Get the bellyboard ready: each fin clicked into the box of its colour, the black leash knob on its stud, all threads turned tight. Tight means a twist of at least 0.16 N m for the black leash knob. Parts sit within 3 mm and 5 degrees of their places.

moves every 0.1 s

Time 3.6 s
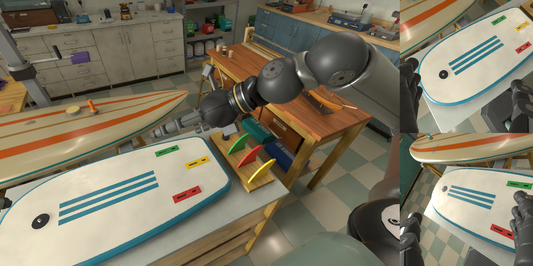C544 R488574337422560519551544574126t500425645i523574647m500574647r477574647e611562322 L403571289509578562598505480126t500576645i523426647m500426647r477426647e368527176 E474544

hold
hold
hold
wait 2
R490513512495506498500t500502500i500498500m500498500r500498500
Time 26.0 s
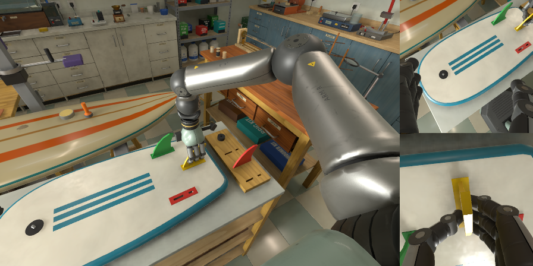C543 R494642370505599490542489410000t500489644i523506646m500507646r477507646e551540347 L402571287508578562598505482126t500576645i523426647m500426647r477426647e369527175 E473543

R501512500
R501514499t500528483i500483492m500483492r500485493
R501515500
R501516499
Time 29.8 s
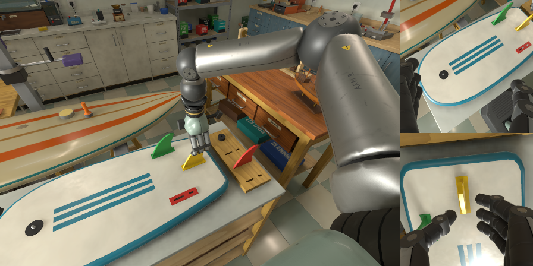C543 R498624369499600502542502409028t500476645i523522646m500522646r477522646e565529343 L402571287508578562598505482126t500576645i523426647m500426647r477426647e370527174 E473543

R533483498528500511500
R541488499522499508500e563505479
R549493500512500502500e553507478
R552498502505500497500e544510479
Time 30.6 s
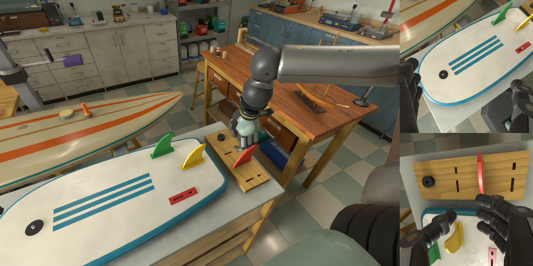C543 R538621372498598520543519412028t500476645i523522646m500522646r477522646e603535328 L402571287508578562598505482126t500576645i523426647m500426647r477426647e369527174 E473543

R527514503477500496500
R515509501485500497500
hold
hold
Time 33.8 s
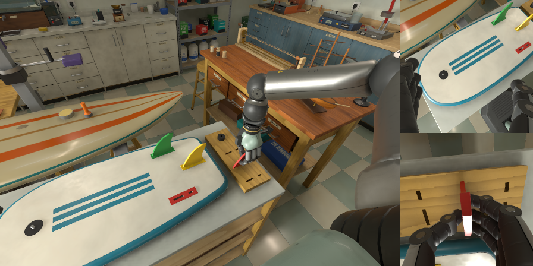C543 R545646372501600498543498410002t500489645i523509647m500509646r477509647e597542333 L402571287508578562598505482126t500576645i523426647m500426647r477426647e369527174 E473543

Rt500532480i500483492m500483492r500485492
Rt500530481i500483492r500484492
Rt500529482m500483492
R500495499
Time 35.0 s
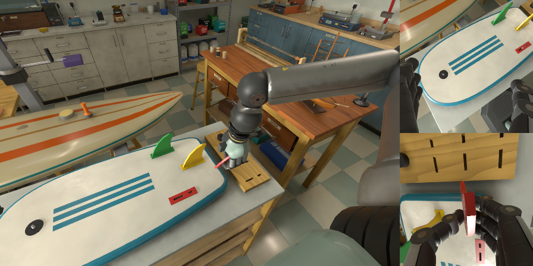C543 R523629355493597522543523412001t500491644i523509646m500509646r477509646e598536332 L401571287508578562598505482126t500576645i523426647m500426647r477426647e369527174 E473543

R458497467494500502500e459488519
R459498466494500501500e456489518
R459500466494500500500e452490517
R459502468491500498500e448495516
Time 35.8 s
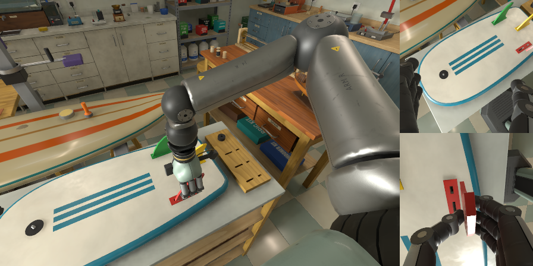C543 R490633330504600492543492410001t500491644i523509646m500509646r477509646e556531345 L402571287508578562598505482126t500576645i523426647m500426647r477426647e370527174 E473543

R495504494496500498500
hold
hold
hold
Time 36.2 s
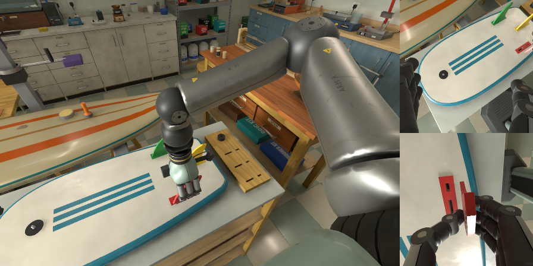C543 R489634329504599491543490410001t500491644i523509646m500509646r477509646e553532345 L402571287508578562598505482126t500576645i523426647m500426647r477426647e369527174 E473543

Rt500528483i500482492r500483492
hold
R502500501
hold
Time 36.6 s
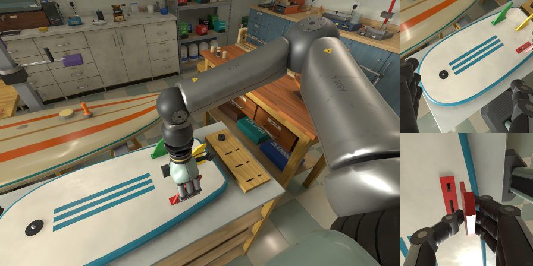C543 R490634330504599491543490410001t500490644i523508647m500509646r477509646e553532345 L402571287508578562598505482126t500576645i523426647m500426647r477426647e370527174 E473543

hold
hold
hold
R496504509
R492509517499500500500
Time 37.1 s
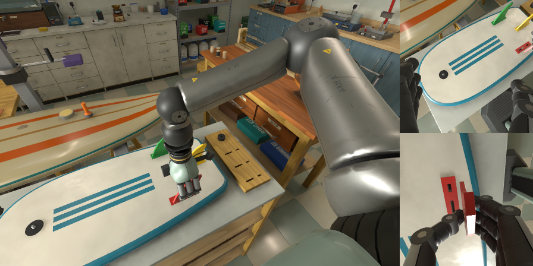C543 R489635331504599491543490410001t500490644i523508647m500509646r477509646e552533345 L402571287508578562598505482126t500576645i523426647m500426647r477426647e369527174 E473543

R494509514
R497506508
R499504502
R501504499
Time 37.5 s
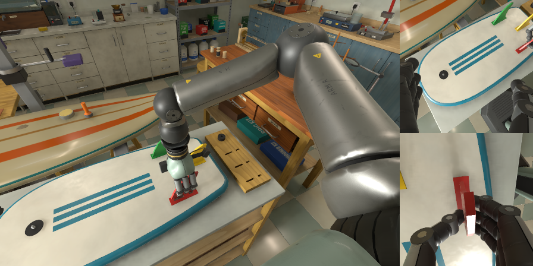C543 R487638335505599489543489410001t500490644i523508647m500509646r477509646e550535346 L402571287508578562598505482126t500576645i523426647m500426647r477426647e370527174 E473543

R501505499
R501506500
R501506500
R501505500
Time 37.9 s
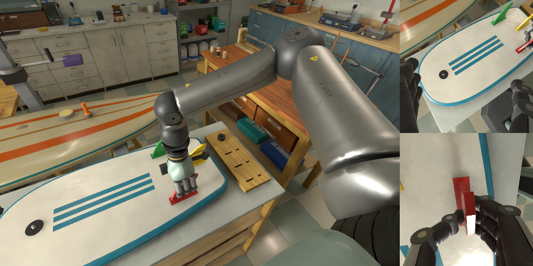C543 R487641336504599490542489410001t500490644i523508647m500509646r477509646e550537346 L402571287508578562598505482126t500576645i523426647m500426647r477426647e370527174 E473543

hold
R502500499
hold
hold
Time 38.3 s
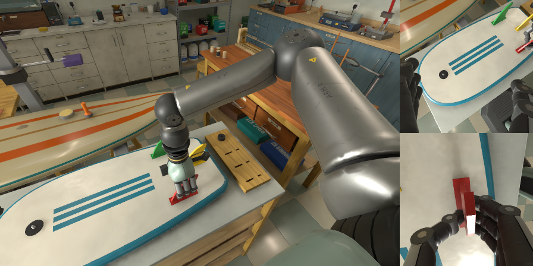C543 R487642335504599490542489410001t500490644i523508647m500509646r477509646e550537346 L402571287508578562598505482126t500576645i523426647m500426647r477426647e370527174 E473543

hold
hold
R501499499
Rt500527484i500482491m500482492r500483491
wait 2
R501502499
R501506499
R502507499
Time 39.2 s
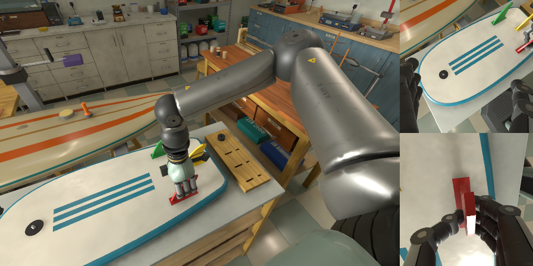C543 R487642336504599490542489410000t500490644i523508646m500509646r477509646e549538346 L402571287508578562598505482126t500576645i523426647m500426647r477426647e369527174 E473543

R502510499
R502512499
R502513499t500529481i500484492m500484492r500485493
R502515499e494505500
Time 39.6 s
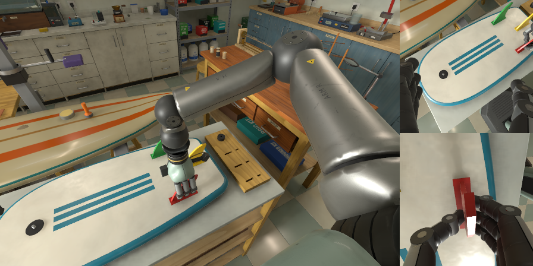C543 R486643336504599490542489410000t500491644i523509646m500509646r477509646e549539347 L402571288508578562598505482126t500576645i523426647m500426647r477426647e369527175 E473543

R502516499e493506500
Re496509501
R502514498
R502510498t500527484
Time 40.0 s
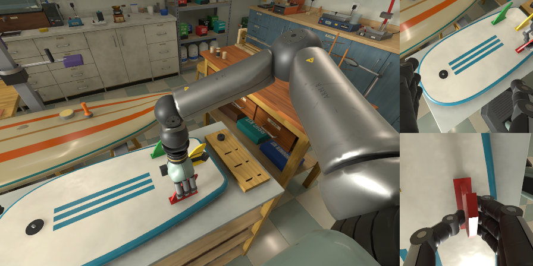C543 R486643337504599490542489410000t500492643i523510646m500510645r477510646e548538347 L401571288508578562598505482126t500576645i523426647m500426647r477426647e369527175 E473543

R503504498
R502501498
R502498498
R502496498
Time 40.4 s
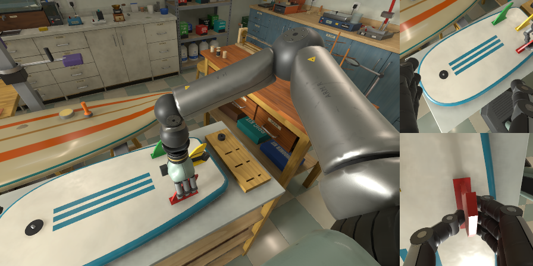C543 R487642336505599490542489410001t500491644i523509646m500510646r477510646e549537346 L402571287508578562598505482126t500576645i523426647m500426647r477426647e370527174 E473543

R502495498
hold
Rt500529482m500484493
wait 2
Rt500521489i500494498m500487495r500495498
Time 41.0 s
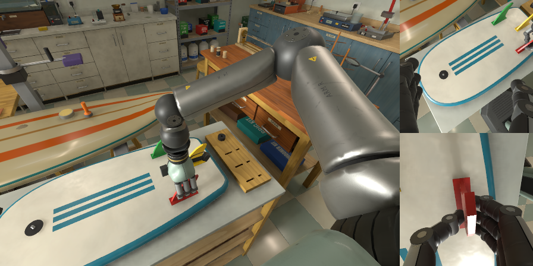C544 R487642335504599490542489410001t500491644i523509646m500509646r477509646e550537346 L402571287508578562598505482126t500576645i523426647m500426647r477426647e370527173 E473543

Rt500507499i500514505m500506503r500514505
Rt500473508i500553504m500531506r500554504
Rt500443504i500574494m500557502r500576493
Rt500439499i500575478m500548499r500567484
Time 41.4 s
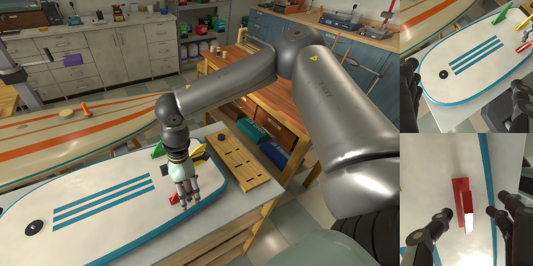C543 R487641335504599490543489410072t500459652i523567650m500548653r477569649e549536346 L402571287508578562598505482126t500576645i523426647m500426647r477426647e370527174 E473543

Rt500460496m500536494r500545479
Rt500476494m500518495r500523485
Rt500489496i500510493r500512491
Rt500492497i500503498r500505496
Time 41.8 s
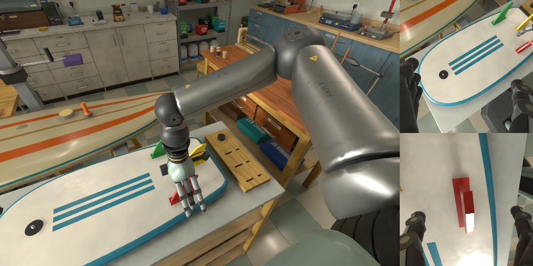C543 R487641335504599490543489410126t500428647i523602630m500573647r477600632e550536346 L402571287508578562598505482126t500576645i523426647m500426647r477426647e370527174 E473543

R504491504503498502500t500499498i500502499m500498499
R508476512507494505500t500504499m500494500
R515473524514489508500t500508499m500491500
R523485535523485512500t500510499m500490499
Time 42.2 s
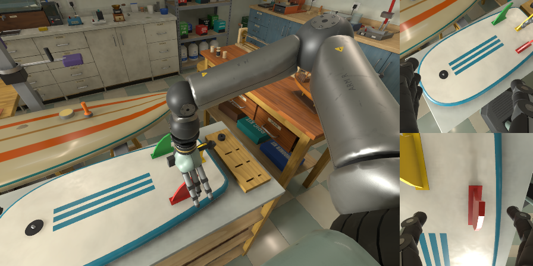C543 R491633344496600506553508416115t500433646i523603629m500565647r477601631e559531345 L402571287508578562598505482126t500576645i523426647m500426647r477426647e370527174 E473543

R527495542525482510500t500509499m500490499
R528499546522481505500t500508500m500490500e542502491
R527502548517481499500t500506500m500490500e534506492
R525503548512481495500t500506500m500489500e530516494
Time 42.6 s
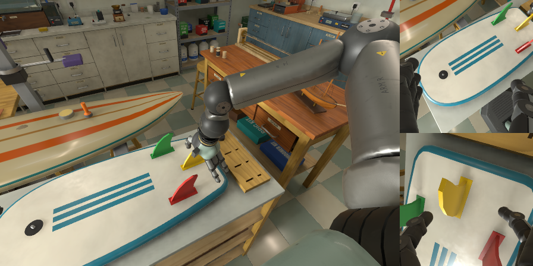C543 R502633365485593533574532441093t500442645i523603629m500552647r477601631e578532341 L402571287508578562598505482126t500576645i523426647m500426647r477426647e369527174 E473543

R525505548509481492500t500507500m500488500e522517496
R526505549509482491500t500508499m500488500e518515496
R527506549506482490500t500508499m500488500e511514498
R526506548501482489500t500508500m500490500
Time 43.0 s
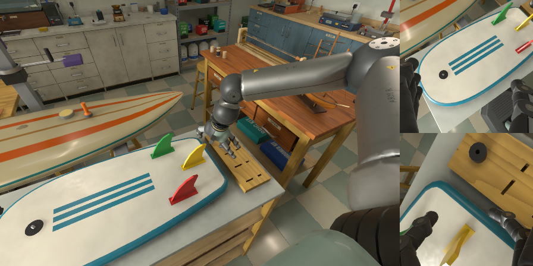C543 R514636387489592537591525466071t500450645i523603629m500538647r477601631e586539339 L402571287508578562598505482126t500576645i523426647m500426647r477426647e369527174 E473543

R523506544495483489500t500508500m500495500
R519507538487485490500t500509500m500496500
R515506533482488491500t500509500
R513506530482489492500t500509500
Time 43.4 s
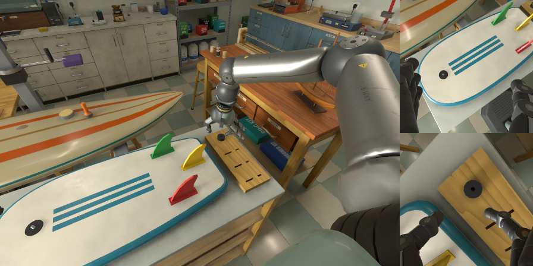C543 R522639403497599515599506484057t500459645i523603629m500534647r477601631e576540343 L402571287508578562598505482126t500576645i523426647m500426647r477426647e369527174 E473543

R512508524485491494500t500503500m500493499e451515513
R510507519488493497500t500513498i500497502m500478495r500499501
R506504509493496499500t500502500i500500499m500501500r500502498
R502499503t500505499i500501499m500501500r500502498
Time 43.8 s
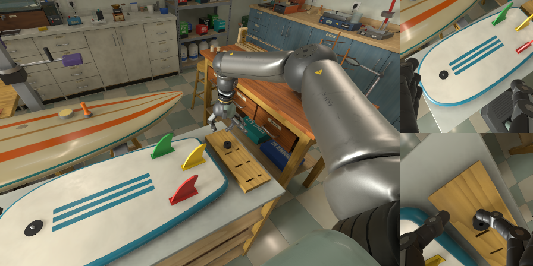C544 R526642409500600500600500493040t500466644i523601630m500524645r477601631e559545346 L402571287508578562598505482126t500576645i523426647m500426647r477426647e370527173 E473543

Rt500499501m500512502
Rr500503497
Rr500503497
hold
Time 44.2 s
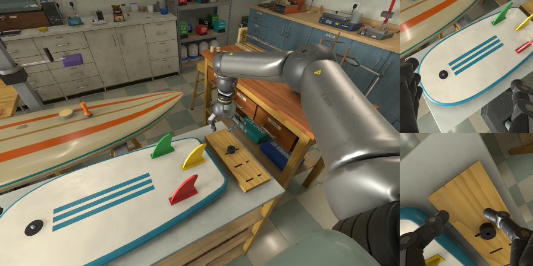C543 R526642409500600500600500493049t500466645i523603629m500533646r477601631e559545347 L402571287508578562598505482126t500576645i523426647m500426647r477426647e369527174 E473543

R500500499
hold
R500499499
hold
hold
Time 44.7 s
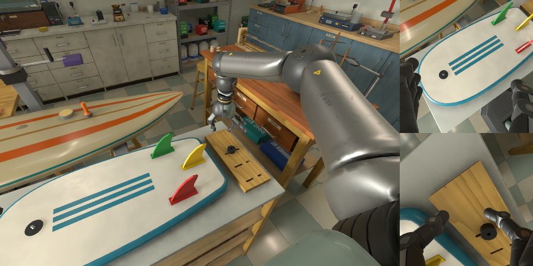C543 R526642409500600500600500493050t500466645i523603629m500533646r477601631e559545347 L402571287508578562598505482126t500576645i523426647m500426647r477426647e369527174 E473543

R502500497500499500500
R507501486500496500500
R513502474500494500500
R516502469500493500500
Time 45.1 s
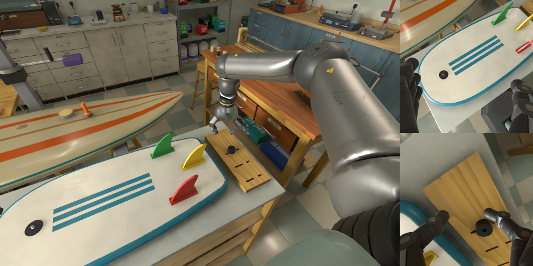C544 R528643404500600500600500498050t500466645i523603629m500533646r477601631e567543345 L402571287508578562598505482126t500576645i523426647m500426647r477426647e370527173 E473543

R515502469500492500500
R515503469499492500500
R513503471499492500500
R508501481
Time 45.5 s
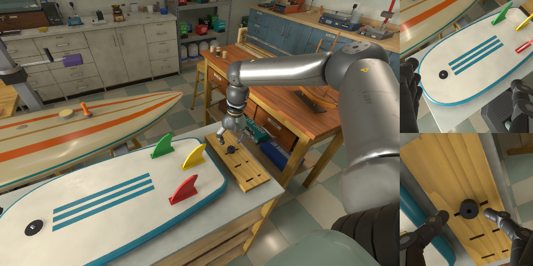C543 R534644391500600500599500510050t500466645i523603629m500533646r477601631e580542342 L402571287508578562598505482126t500576645i523426647m500426647r477426647e369527174 E473543

R503500493
hold
hold
R501511500500495500500
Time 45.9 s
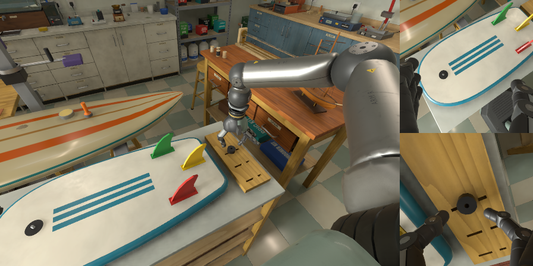C543 R535645389500600500599500511050t500466645i523603629m500533646r477601631e582542341 L402571287508578562598505482126t500576645i523426647m500426647r477426647e369527174 E473543

R502521500500491500500t500502500m500498500r500502498
R501520500t500506500m500495500
R500512500500498501500m500492500
R500505499t500506500m500495500
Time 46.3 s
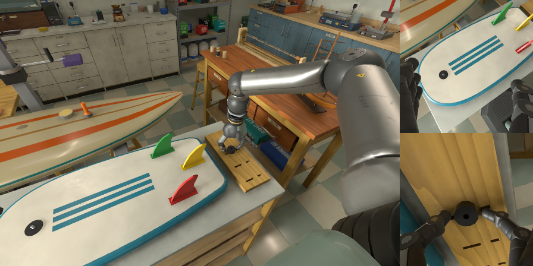C543 R535652390500600500598500519042t500469645i523603629m500529646r477600632e580546342 L402571287508578562598505482126t500576645i523426647m500426647r477426647e369527174 E473543

Rt500506499m500495500
Rt500506500m500495500
R501500499t500505499i500499501m500493499r500502498
Rt500512496i500495504m500482494r500499500
